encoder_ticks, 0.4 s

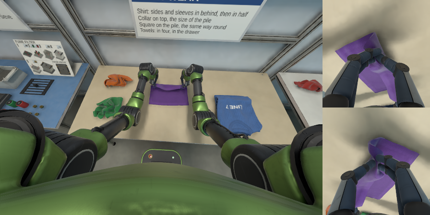R joints -2 31 69 19 -64 150, 713 -161 896, 0 1 -100, -87 -50 0, 1, tips 0 -10 145, 12 7 146, -12 8 146. L joints -9 32 67 15 -62 156, 713 95 895, -1 0 -100, 86 -50 -1, 0, tips 0 5 144, 12 3 143, -12 -6 146. Torso joints 660. Base. Head 3 63. Camera 99 3 1645, 45 2 -89, 5 -100 0
2021,2397,2838,2269,1315,3752,1,0,-10,145,12,7,146,-12,8,146,1946,2415,2807,2223,1343,3824,0,0,5,144,12,3,143,-12,-6,146,660,0,0,2048,2081,2764

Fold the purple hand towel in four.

2027,2346,2917,2269,1286,3757,0,0,23,123,12,-19,131,-12,-17,132,1938,2356,2901,2213,1311,3842,0,0,-26,122,12,22,131,-12,20,131,660,0,0,2048,2081,2764
